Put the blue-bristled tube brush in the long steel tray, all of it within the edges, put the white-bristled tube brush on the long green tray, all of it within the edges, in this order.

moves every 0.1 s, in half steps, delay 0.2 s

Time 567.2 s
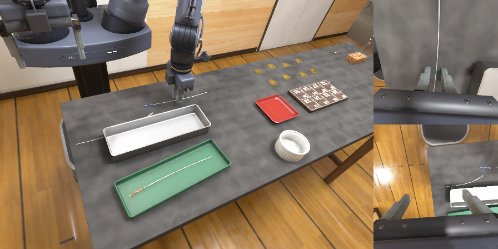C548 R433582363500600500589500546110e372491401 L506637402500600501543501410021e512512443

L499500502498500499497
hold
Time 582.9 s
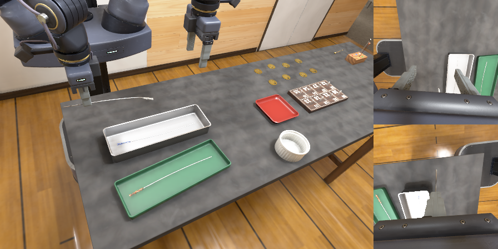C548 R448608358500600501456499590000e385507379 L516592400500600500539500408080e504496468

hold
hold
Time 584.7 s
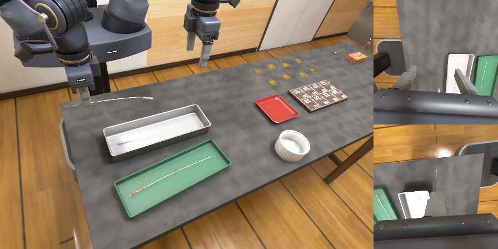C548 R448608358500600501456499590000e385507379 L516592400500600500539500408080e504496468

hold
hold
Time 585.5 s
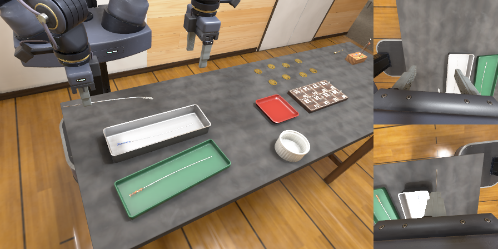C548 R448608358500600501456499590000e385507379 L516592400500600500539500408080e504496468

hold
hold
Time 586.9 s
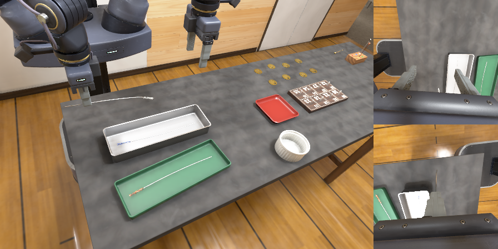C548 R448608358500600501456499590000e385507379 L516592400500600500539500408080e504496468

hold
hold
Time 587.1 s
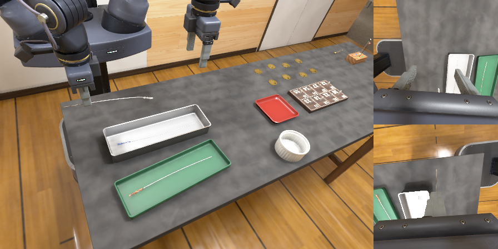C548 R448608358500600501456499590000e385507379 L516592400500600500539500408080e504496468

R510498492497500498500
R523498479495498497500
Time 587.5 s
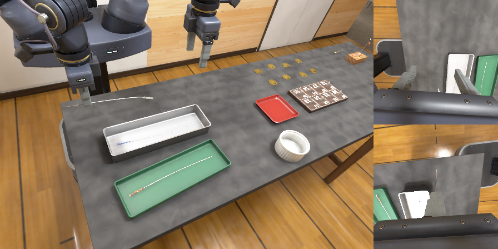C548 R449608358500600500456500590000e386507379 L516592400500600500539500408080e504496468

R569498437488494492500
R571498434487494491500e541542476
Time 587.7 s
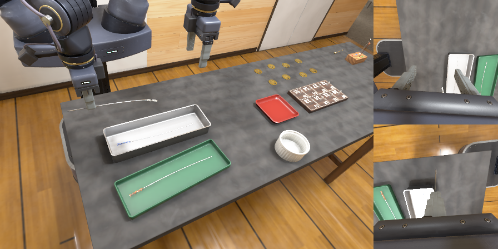C548 R454608353502600497455503589000e391510377 L516592400500600500539500408080e504496468

R574498433487494491500e546546477
R576498430487494491500
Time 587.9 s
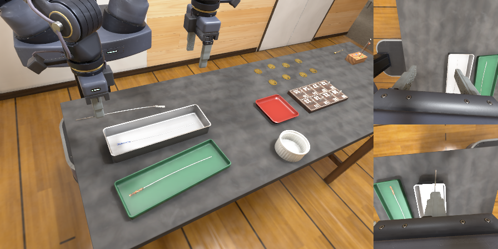C548 R460608348504600494453507588000e393512376 L516592400500600500539500408080e504496468

R575498431487494491500
R572498432487494491500
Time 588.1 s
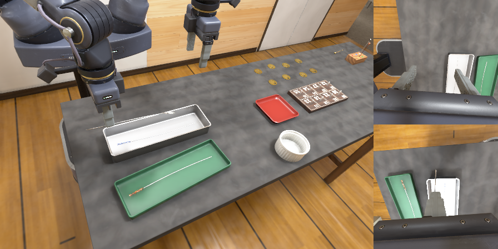C548 R467608341507599490451512587000e397517374 L516592400500600500539500408080e504496468

R575500431485494493500
R572502432485494493500
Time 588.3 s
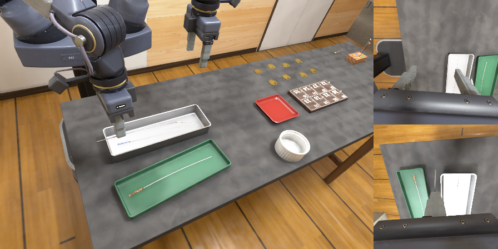C548 R475608334510599486450517585000e403521372 L516592400500600500539500408080e504496468

R566514438488496492500
R553526446490498494500
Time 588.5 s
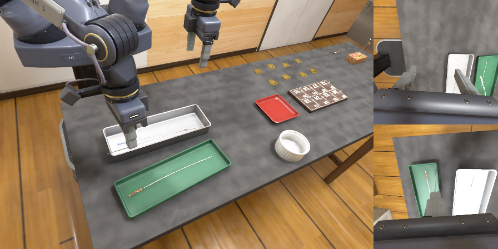C548 R483608327512598482449522583000e409527371 L516592400500600500539500408080e504496468

R540540459492498495500
R527546472493498496500
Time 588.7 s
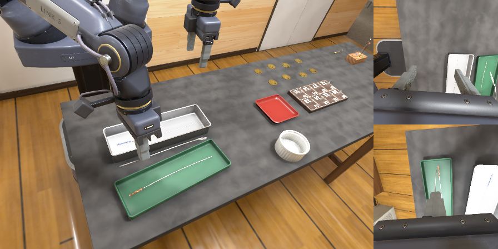C548 R490609320514597478448526581000e415534371 L516592400500600500539500408080e504496469

R515546484495502497500
R508542491497506498500
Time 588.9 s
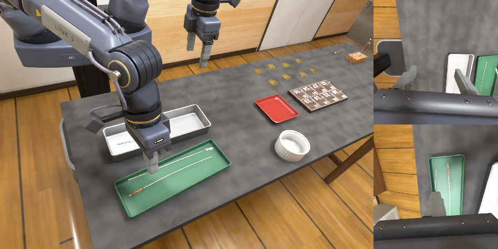C548 R495613315516596476448529580000e420542371 L516592400500600500539500408080e504496469

R502532497498508499500
R500528500500510500500
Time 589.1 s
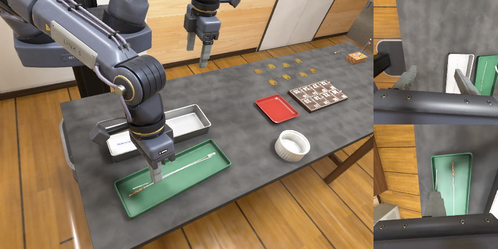C548 R497618313517595475448530580000e423547371 L516592400500600500539500408080e504496469

R497524501500512500500
R498526503498514499500
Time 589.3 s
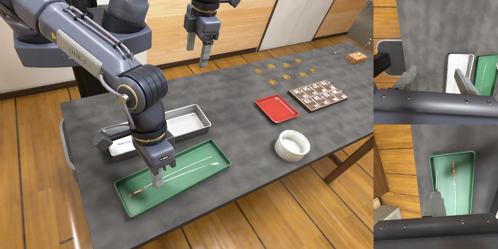C548 R497622313516595474451531581000e424549371 L516592400500600500539500408080e504496469

R496526502498514499500
R496526502500514500500
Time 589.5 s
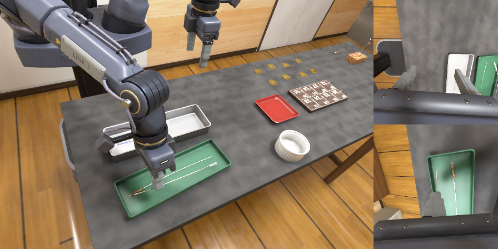C548 R498625313515595473454531583000e425551372 L516592400500600500539500408080e504496469

R497524501500512500500
R499526502500508500500
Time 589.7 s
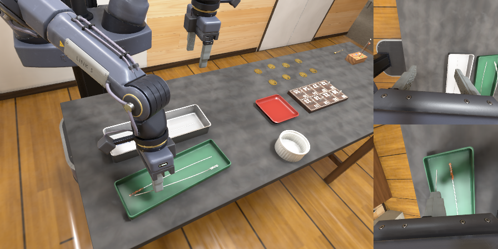C548 R497627313514595472458531585000e426552372 L516592400500600500539500408080e504496469

R499526502500506500500
R497522501
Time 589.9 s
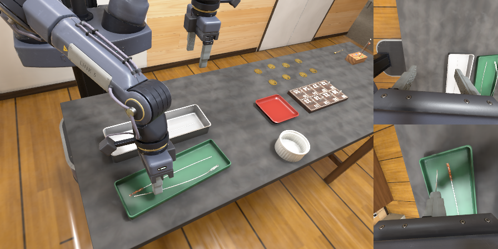C548 R497630313513595472462531587000e427554372 L516592400500600500539500408080e504496469

R496514502
R497504501498502499500
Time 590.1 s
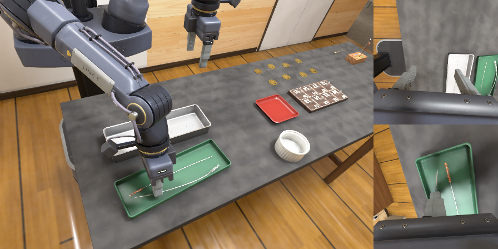C548 R498634313512595471464531588000e428558373 L516592400500600500539500408080e504496469

R497498501
hold
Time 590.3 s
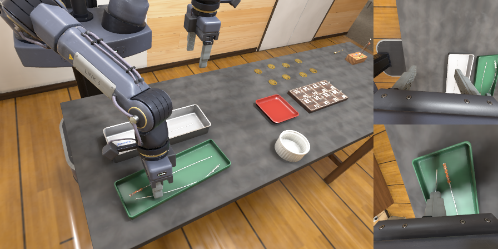C548 R498635313512595471465531588000e428558373 L516592400500600500539500408080e504496469

hold
hold
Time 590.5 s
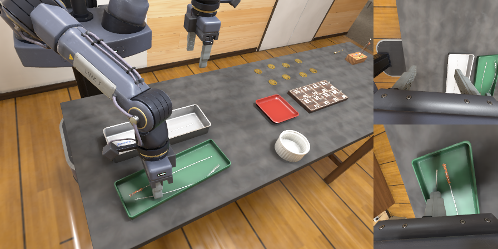C548 R498635313512595471465532588000e428558373 L516592400500600500539500408080e504496469

hold
hold
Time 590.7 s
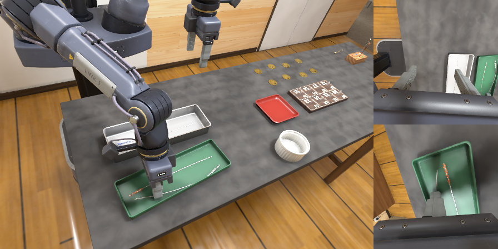C548 R498635313512595471465532588000e428558373 L516592400500600500539500408080e504496469

hold
hold
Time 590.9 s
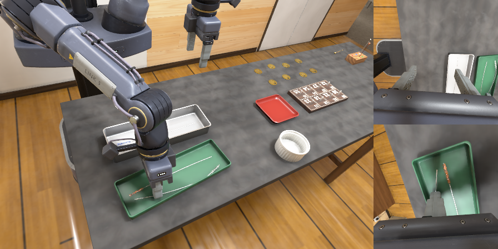C548 R498635313512595471465532588000e428558373 L516592400500600500539500408080e504496469

hold
hold
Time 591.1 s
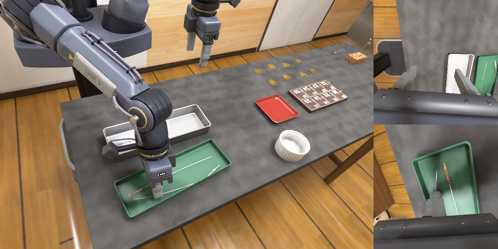C548 R498635313512595471465532588000e428558373 L516592400500600500539500408080e504496469

hold
hold
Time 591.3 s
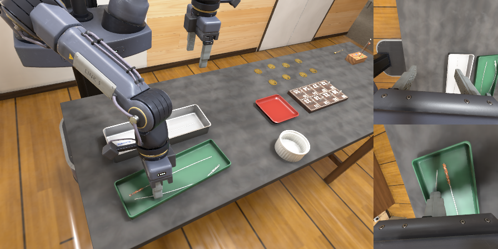C548 R498635313512595471465532588000e428558373 L516592400500600500539500408080e504496469

hold
hold
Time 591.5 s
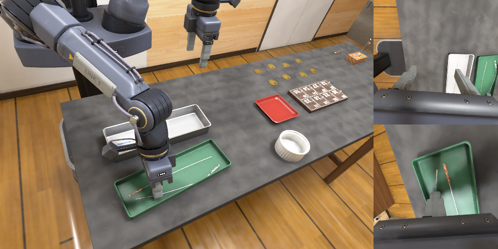C548 R498635313512595471465532588000e428558373 L516592400500600500539500408080e504496469

hold
hold
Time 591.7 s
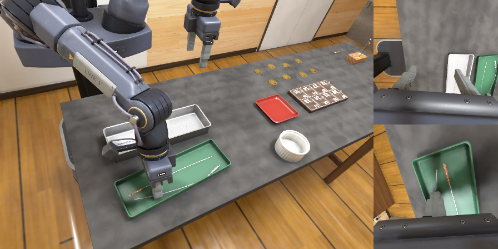C548 R498635313512595471465532588000e428558373 L516592400500600500539500408080e504496469

hold
hold
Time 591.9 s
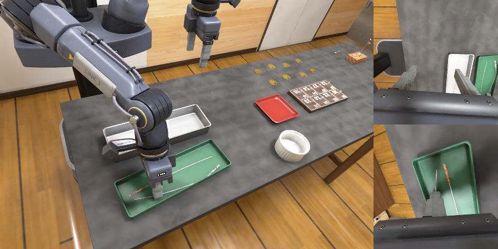C548 R498635313512595471465532588000e428558373 L516592400500600500539500408080e504496469

hold
R496498502500500500510
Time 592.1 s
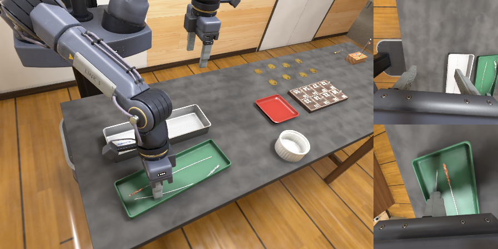C548 R498635313512595471465532588000e428558373 L516592400500600500539500408080e504496469

R496498502500500500507
hold
hold
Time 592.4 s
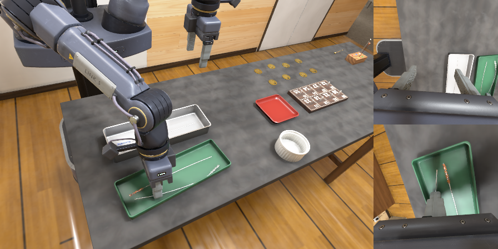C548 R497635313512595471465531588000e428558373 L516592400500600500539500408080e504496469

R499498502
hold
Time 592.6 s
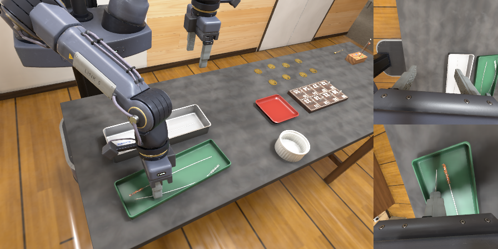C548 R497635313512595471465532588003e428557373 L516592400500600500539500408080e504496469

R499496502500500500506
R497484501
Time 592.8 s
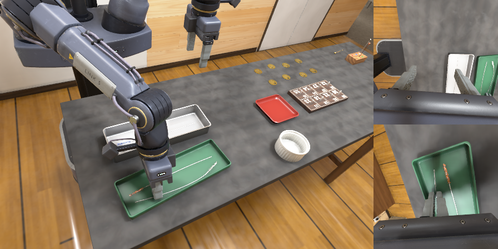C548 R498635313512595471465531588004e428558373 L516592400500600500539500408080e504496469

R496466502500500500515
R492438505
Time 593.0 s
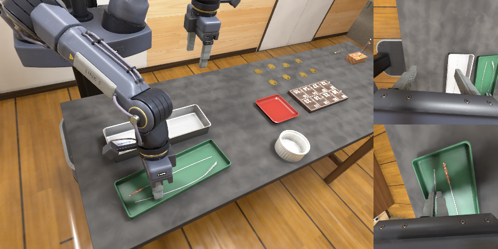C548 R498635313511595471465531588004e428558373 L516592400500600500539500408080e504496469

R487418509503500499522
R471406515508500503500
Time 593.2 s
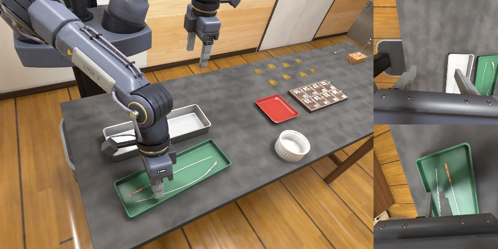C548 R497631313511595471465531588019e428556373 L516592400500600500539500408080e504496469

R455410526516500505522
R440416535522500510500
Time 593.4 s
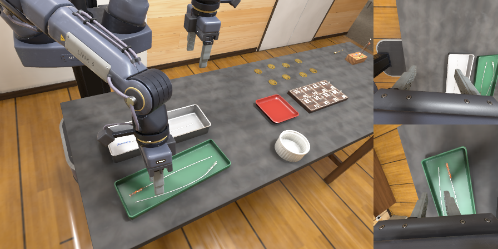C548 R496622314512595472465531589036e426550373 L516592400500600500539500408080e504496469

R432422540527500510522
R430428543527500510500
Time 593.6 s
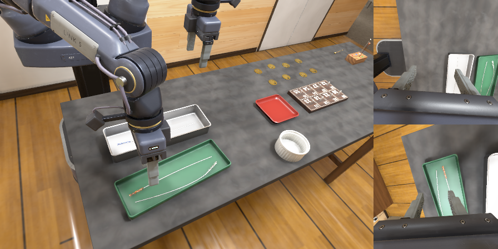C548 R489611317508598480465522591055e420539372 L516592400500600500539500408080e504496469

R431432541525500509510
R442442534521500508500
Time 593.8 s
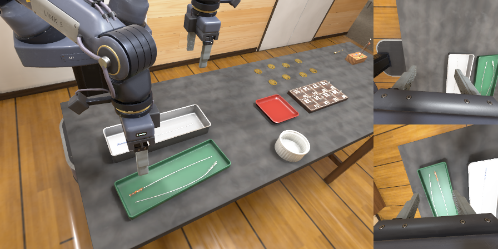C548 R484605320506599486464515592072e418536372 L516592400500600500539500408080e504496469

R458458525516500508500e477490492
R476478515511500505500e488502492
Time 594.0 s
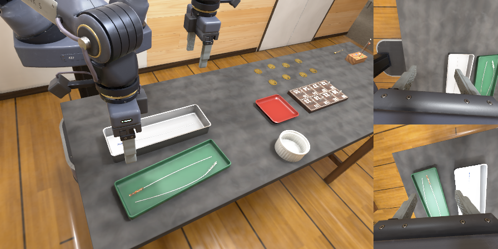C548 R478598324503600494464506593079e413531371 L516592400500600500539500408080e504496468

hold
hold
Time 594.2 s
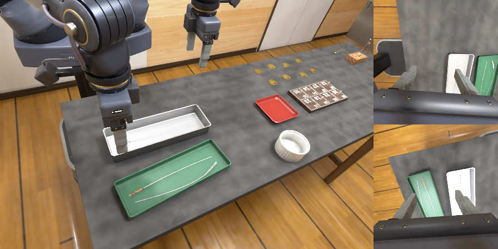C548 R474595327500600499464501593079e410528371 L516592400500600500539500408080e504496468

hold
hold
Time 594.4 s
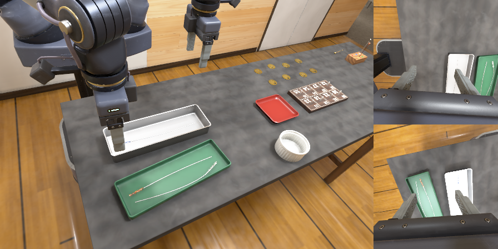C548 R474594327500600500464500593079e409528371 L516592400500600500539500408080e504496468

hold
hold
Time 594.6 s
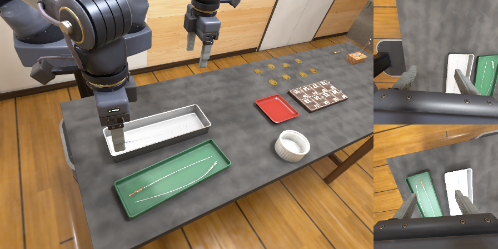C548 R474594327500600501464499593079e409528371 L516592400500600500539500408080e504496468

hold
hold
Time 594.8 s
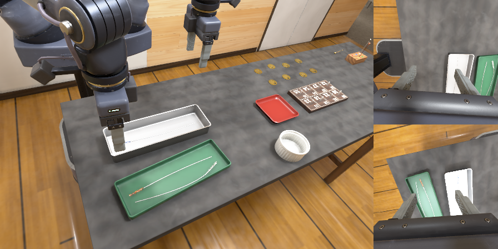C548 R474594327500600501464499593079e409528371 L516592400500600500539500408080e504496468

hold
hold
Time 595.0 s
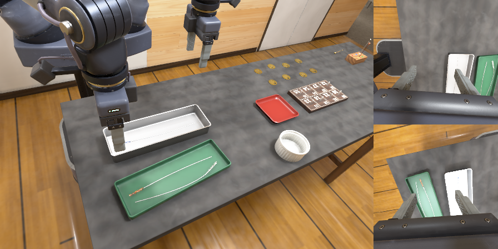C548 R474594327500600501464499593079e409528371 L516592400500600500539500408080e504496468

done
